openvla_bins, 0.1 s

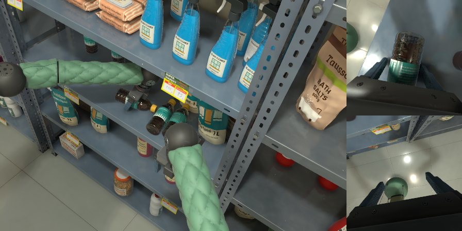R 1 196 986, -10 65 76, 82 48 -31, 110. L -184 -65 1421, -43 46 78, 41 -67 62, 88. Camera 1073, 9 -65 -76

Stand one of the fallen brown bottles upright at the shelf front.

128 128 128 128 128 128 255 128 127 128 128 127 129 111
